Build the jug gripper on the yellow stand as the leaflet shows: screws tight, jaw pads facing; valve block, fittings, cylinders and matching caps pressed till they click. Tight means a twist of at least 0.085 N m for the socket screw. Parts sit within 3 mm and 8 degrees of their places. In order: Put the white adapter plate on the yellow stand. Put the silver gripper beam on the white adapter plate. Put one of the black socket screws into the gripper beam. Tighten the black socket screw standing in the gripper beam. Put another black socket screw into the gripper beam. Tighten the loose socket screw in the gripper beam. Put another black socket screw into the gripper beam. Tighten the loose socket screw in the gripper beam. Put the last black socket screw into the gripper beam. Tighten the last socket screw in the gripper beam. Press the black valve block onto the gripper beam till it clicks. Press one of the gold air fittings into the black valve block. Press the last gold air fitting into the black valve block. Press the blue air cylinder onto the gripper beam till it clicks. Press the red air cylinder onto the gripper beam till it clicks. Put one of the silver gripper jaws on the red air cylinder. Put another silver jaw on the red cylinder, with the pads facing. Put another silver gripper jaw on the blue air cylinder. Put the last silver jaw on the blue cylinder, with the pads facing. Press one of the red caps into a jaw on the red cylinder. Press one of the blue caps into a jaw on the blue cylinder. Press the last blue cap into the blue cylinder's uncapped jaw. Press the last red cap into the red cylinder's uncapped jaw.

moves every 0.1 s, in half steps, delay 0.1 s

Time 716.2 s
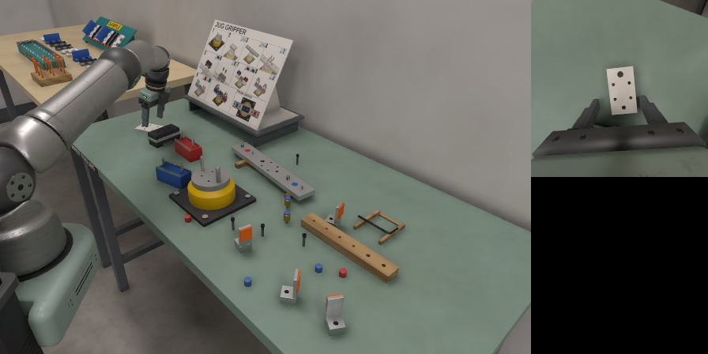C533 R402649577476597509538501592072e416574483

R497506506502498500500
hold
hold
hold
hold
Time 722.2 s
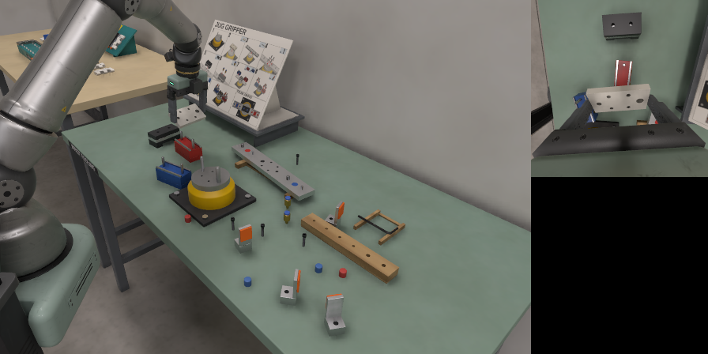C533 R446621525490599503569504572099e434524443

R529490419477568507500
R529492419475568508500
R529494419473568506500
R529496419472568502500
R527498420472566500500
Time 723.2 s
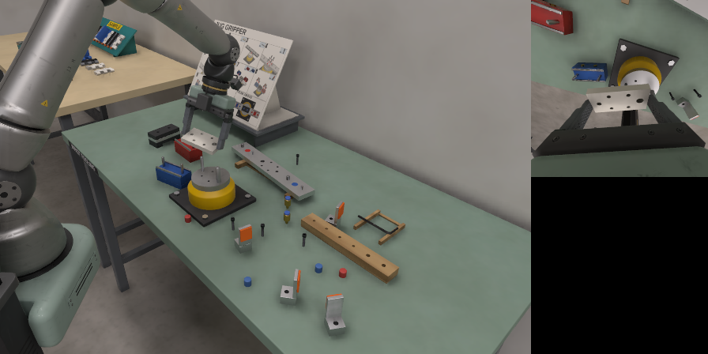C533 R463620479471593477580510441099e433517432

R516516455481534497500
R509510479490516497500
R503504494496504499500
R500500500
hold
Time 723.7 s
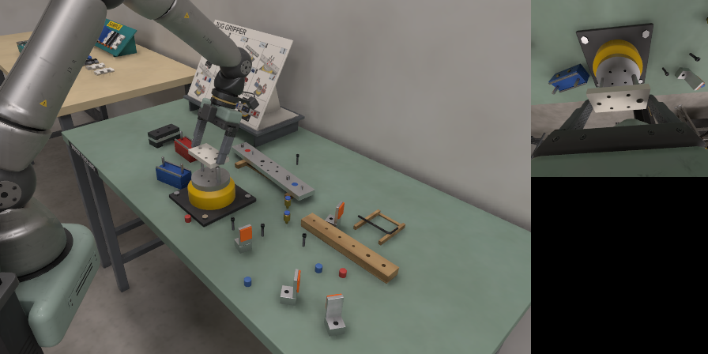C533 R466623471468590472566500425099e435518433

R500500500
R500508502
R500514502
R500516502
R500514500
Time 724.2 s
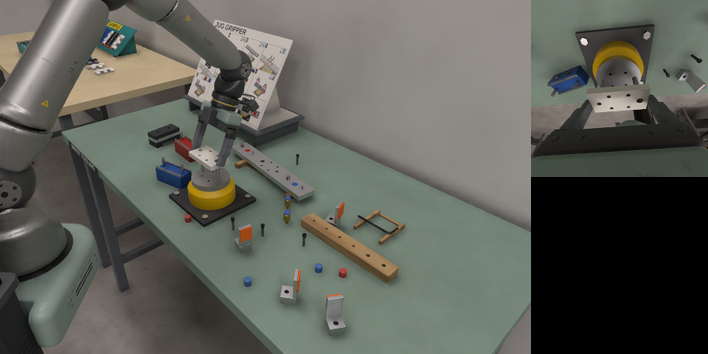C533 R466625471468590472566500425099e435519434

R500520500
R500526500
R500528500
R500526500
R500526500
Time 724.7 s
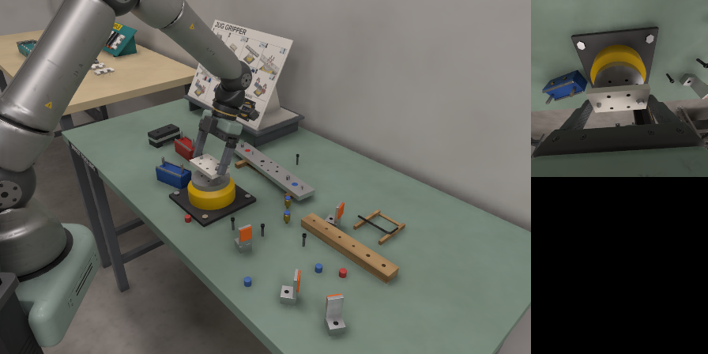C533 R466631471468591472566500425099e437521435

R500526500
R500520500
R500514500
R500508500
hold
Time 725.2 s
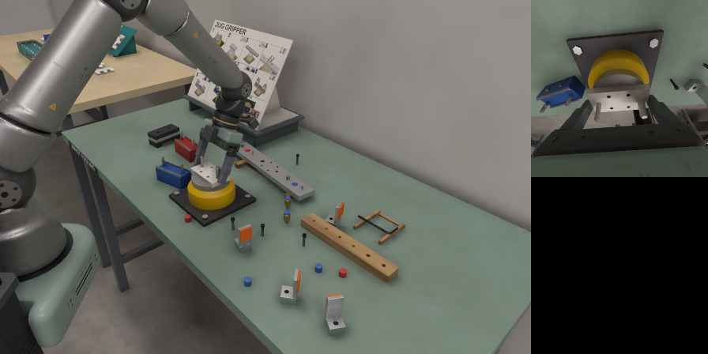C533 R466637471468590472566500425099e439524437

hold
R500500500500500500510
hold
hold
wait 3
R502472502502498500500
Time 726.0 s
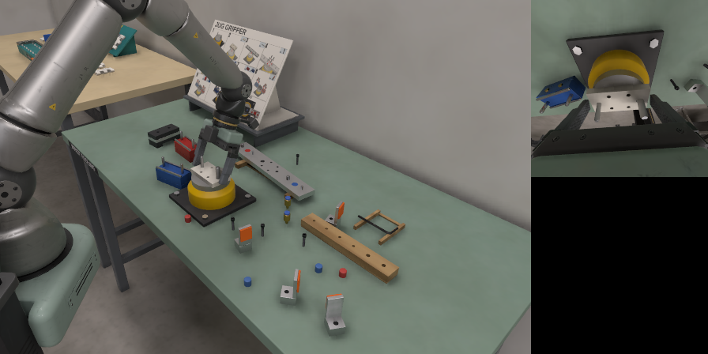C533 R466637471468590472566500425109e439524437

R509446507504492499500
R525444519512476500500
R541458535520460501500
R550478544526450500500
R555498547526444500463
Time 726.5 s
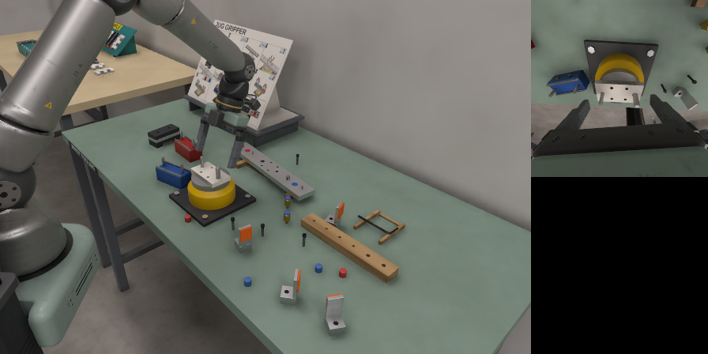C533 R472626475472593475578507438109e438521434

R559514548526440498500e538528501
R559522548526440496500
R557526547524442495500
R557530549521442493500
R557534549519442493500
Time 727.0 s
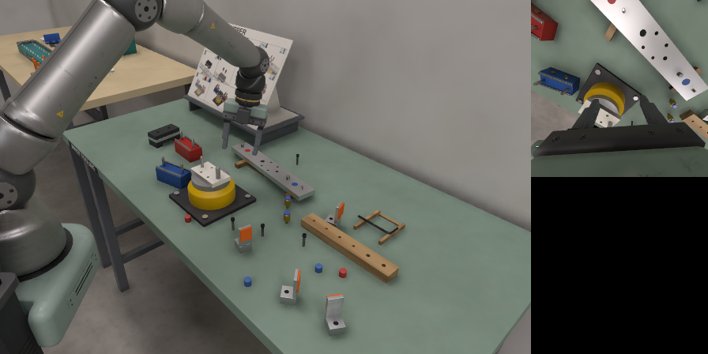C533 R489630490486598487599514497072e449530435

R557538547517442492500
R555542545517442490500
R550542544514444488500
R541536533511458490500
R525528523507472493500
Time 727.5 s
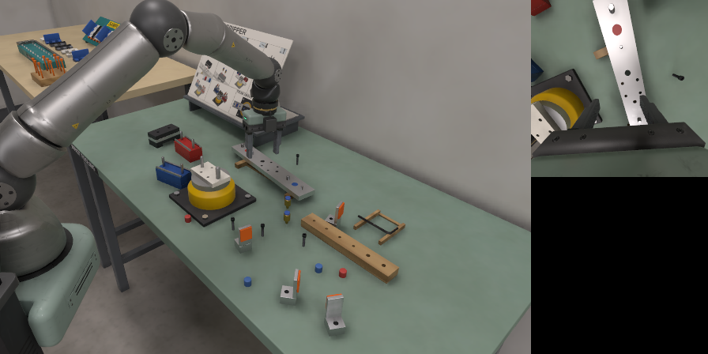C533 R504640502498600498587503550072e457542439

R514516510503486495500
R505506505502496498500
hold
hold
R500524498
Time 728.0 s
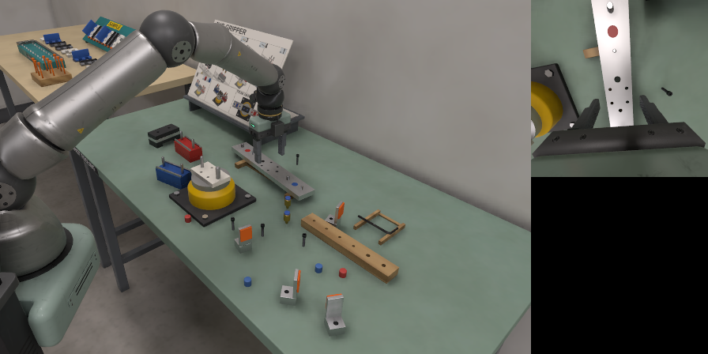C533 R506643504500600500582500558072e458544439

R500546498
R500546500
R500532500
R500518500
hold
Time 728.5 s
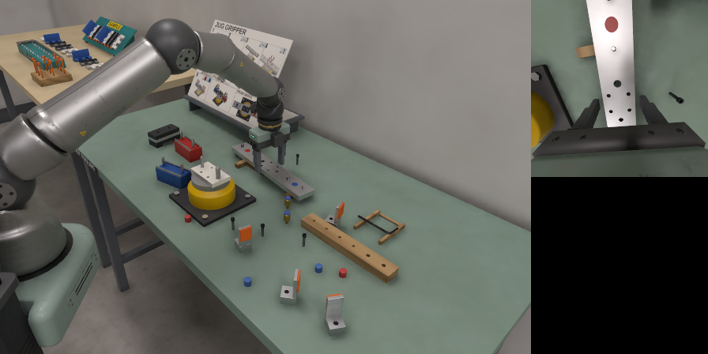C533 R506653504500600500582500558072e460549441

hold
R500500500500500500460
R500500500500500500460
R500500500500500500460
R500500500500500502490
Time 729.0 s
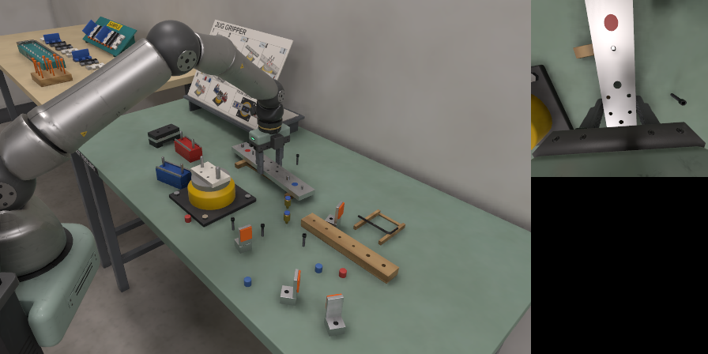C533 R506653504500600500582500558056e460549441

R500500500500500500490
R500500500500500500490
hold
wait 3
R498470498500504500500
R493440495500512500500
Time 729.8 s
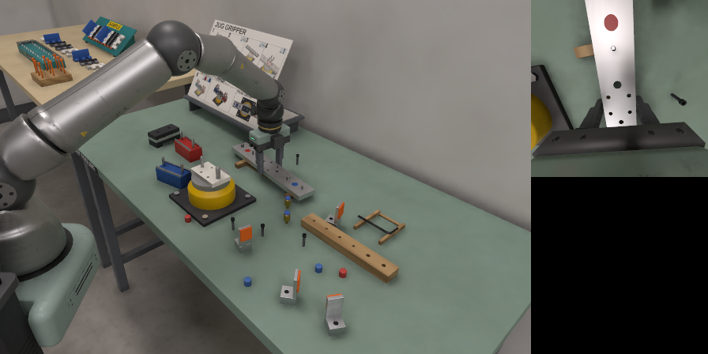C533 R506653504500600500582500558056e460549441

R488420489502528500500
R482420484500542500500
R477426483500550500500
R473434479500554500500
R473444478500558500500
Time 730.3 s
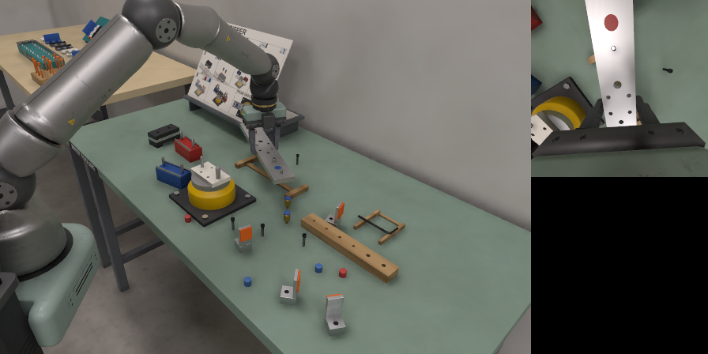C533 R501634501500600500597500524056e452535437

R472450476500562500500e466456485
R470458476500564500500
R470464476500564502500
R468468476500566502500
R468472474498568500500
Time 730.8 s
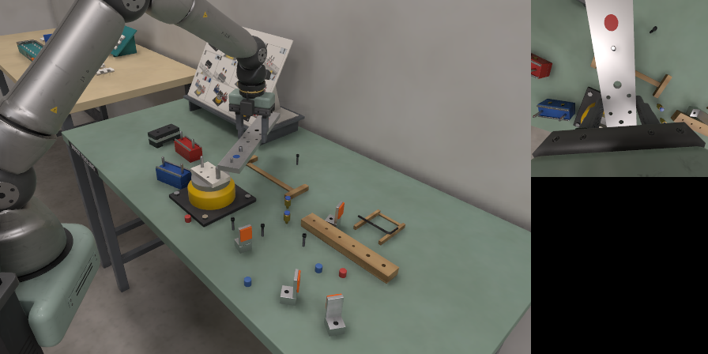C533 R493622493500600500590500456056e440521433

R468478474500568500500
R468482474500568500500
R468486472500568500500
R466488474500568500500
R468492472500568502500
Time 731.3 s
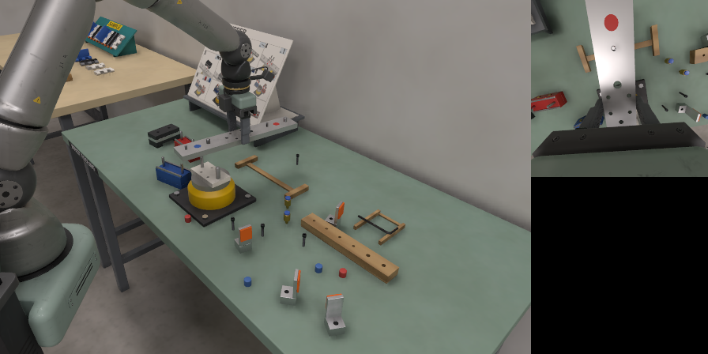C533 R484618486501600500542500409056e428513431

R470494472500568502500
R468498474498570500500
R466500474498570500500
R468504474500568500500
R468504472500568500500
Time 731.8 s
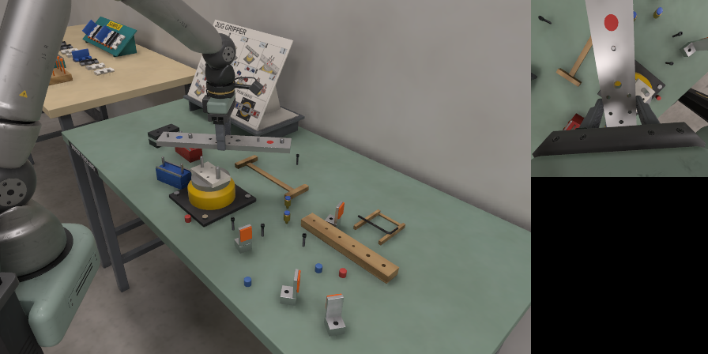C533 R475619478500600500475500403056e420509429

R468508474500568502500
R468512474500564502500e483490490
R475514477500554500500e487492492
R479510483500542500500
R489502491500522500500
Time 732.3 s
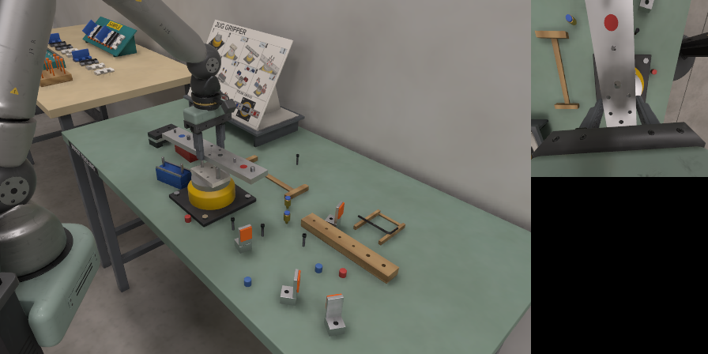C533 R468623472500600500429500429056e415507428

R495498497500506500500
R500496500
hold
R500498500
R500504500500502500500
R502510502
